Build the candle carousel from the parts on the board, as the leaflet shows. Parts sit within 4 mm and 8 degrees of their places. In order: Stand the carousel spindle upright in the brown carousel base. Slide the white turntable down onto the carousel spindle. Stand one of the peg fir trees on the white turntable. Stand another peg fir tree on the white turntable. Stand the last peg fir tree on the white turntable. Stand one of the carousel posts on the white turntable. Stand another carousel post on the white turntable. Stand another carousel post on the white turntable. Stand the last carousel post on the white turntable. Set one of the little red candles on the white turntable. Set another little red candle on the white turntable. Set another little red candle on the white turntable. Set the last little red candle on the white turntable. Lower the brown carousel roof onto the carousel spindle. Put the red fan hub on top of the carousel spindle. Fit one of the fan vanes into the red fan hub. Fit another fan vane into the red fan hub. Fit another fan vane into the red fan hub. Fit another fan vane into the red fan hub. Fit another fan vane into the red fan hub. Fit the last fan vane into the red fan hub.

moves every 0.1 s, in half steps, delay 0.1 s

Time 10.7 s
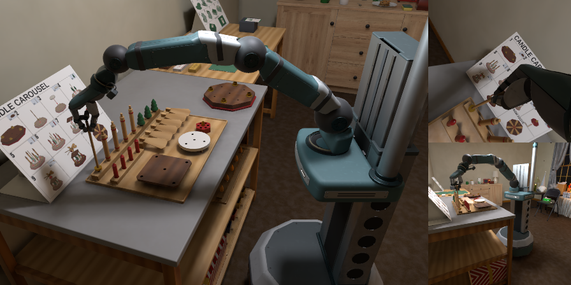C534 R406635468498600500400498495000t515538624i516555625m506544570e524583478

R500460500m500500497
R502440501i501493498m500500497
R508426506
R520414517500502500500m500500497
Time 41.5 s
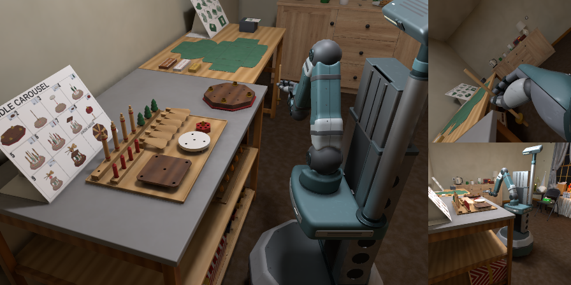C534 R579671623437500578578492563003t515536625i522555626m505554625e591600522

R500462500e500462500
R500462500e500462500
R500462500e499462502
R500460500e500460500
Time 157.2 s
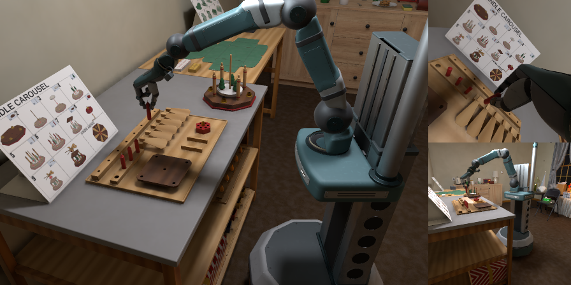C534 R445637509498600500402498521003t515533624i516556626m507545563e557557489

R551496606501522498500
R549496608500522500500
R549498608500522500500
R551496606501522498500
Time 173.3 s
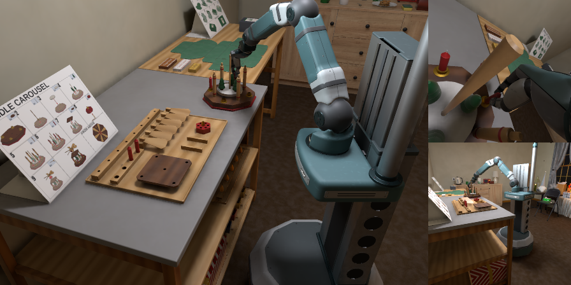C534 R525661631500600500461500592005t515532624i516558626m507545563e571569533

R500468500t500489500i499514499m500500502
R500444497t500491500i499512500m500500504
R497422493500498500500t501496500m500500505
R490404486i500502500m499500506
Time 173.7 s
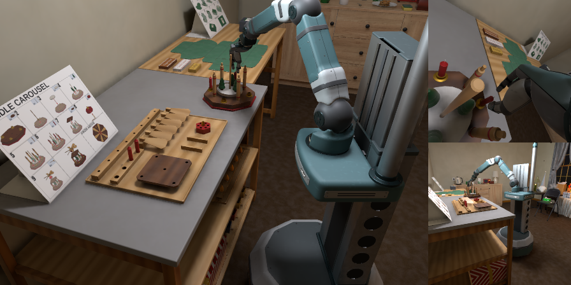C534 R525652630500600500460500592020t515522624i515570626m507545566e572567531

R484398477500496500500t500501500m499500506
R475402463500492500500m500500503
R464412446498490499500m500500502
R453430431498488499500m500500502
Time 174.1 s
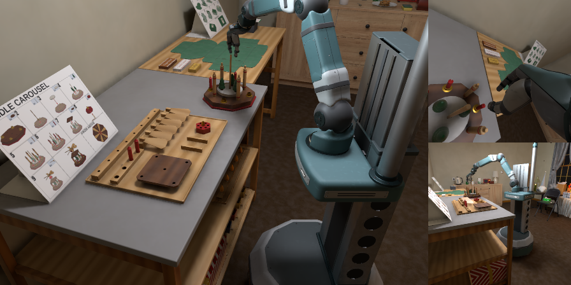C534 R521631624500600501456499590020t515523624i515571626m506545572e574561522

R446448421500484500500
R440468414500482500500
R436484409500482500500m500499501
R436500407499480502500
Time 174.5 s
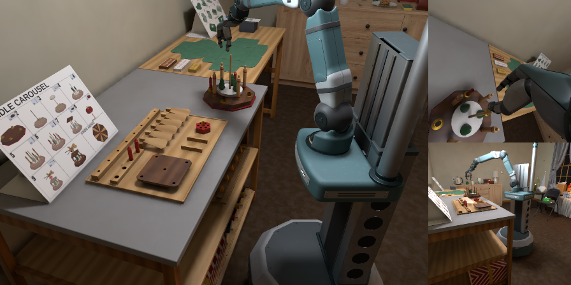C534 R510621607500600501446499584020t515523624i515571625m506544573e575556511

R434508405500480500500
R434516405500480500500
R434522405497480500500
R434522405497478500500
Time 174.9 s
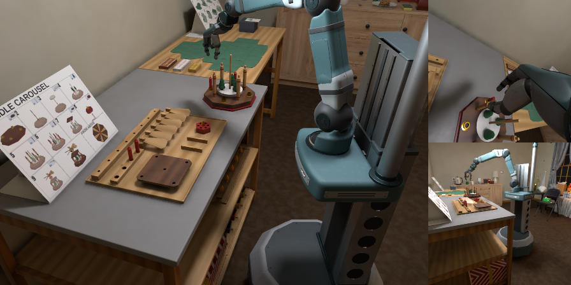C534 R497623587500600501434499575019t515523624i515571625m506543574e575553502

R434522405500478500500
R434522405500478500500
R435522404499478502500
R435524404499478502500
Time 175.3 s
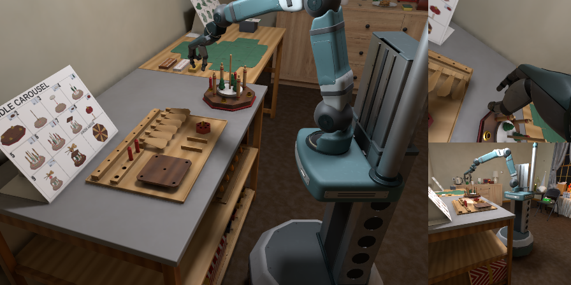C534 R483628567500600501422499563019t515523624i515571625m506543574e574552498

R435522404500478500500
R435522404500478500500
R435522404499478502500
R435522404499478502500
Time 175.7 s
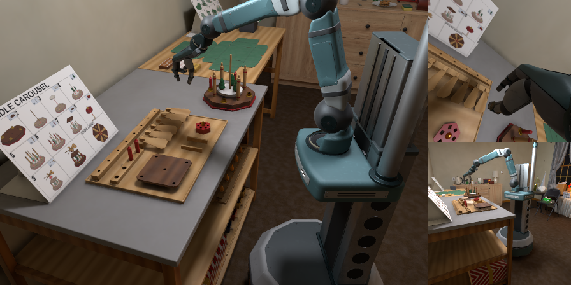C534 R470633547500600501413499548019t515523624i515571625m506543574e571552495

R435522404500478500500
R435522404500478500500
R437522402499478502500
R437522402499480502500
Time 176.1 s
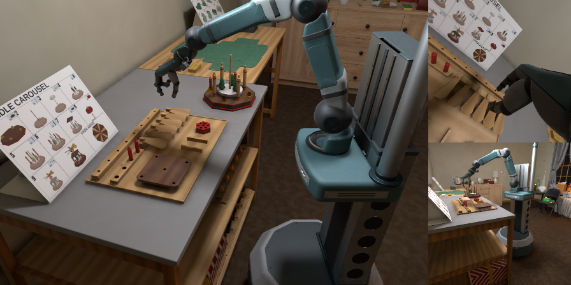C534 R457638527500600501406499533019t515523624i515571625m506543574e564554493

R437524405499480502500
R437524405499480502500
R439524406499480502500
R442526408499482502500
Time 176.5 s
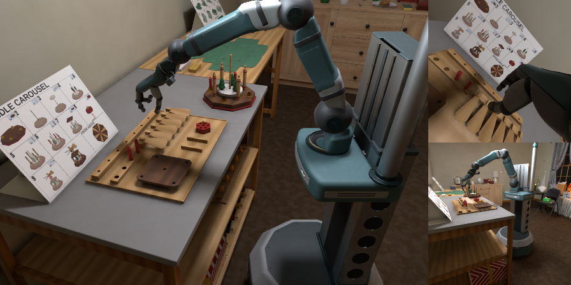C534 R443643507499600501402499518019t515523624i515571625m506543574e555558490

R446528413499484502500
R450536421499486502500
R456542433500488500500
R470544452500492500500
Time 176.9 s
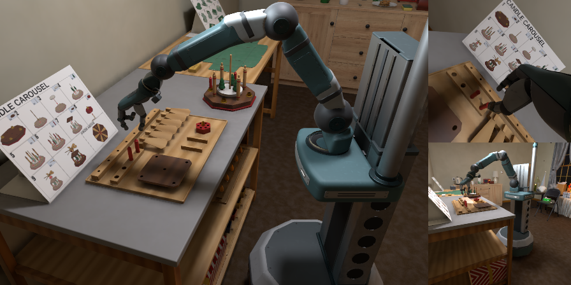C534 R433649491499600500400499508019t515523624i515571625m506543574e544563486

R485540473499496502500
R495524487
hold
hold
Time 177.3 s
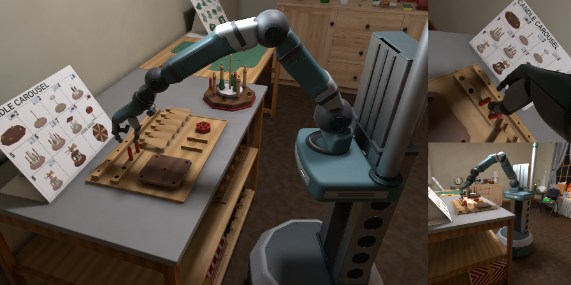C534 R429657484499600500400499504019t515523624i515571625m506543574e539568484

hold
R500520503t500505500i500495500
R500542503
R500548500t500505500i500494500
R500540500t500505500i500494500
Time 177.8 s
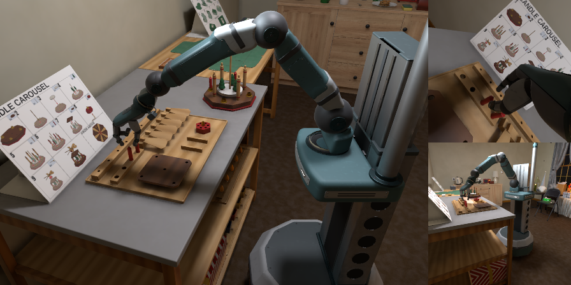C534 R429660484498600500400498504016t515525624i515568626m506543574e537569484

R502524501t500504500i500494500
Rt500504500i501494500
R500500500t500504500i501494500
R500500500t500504500i501494500
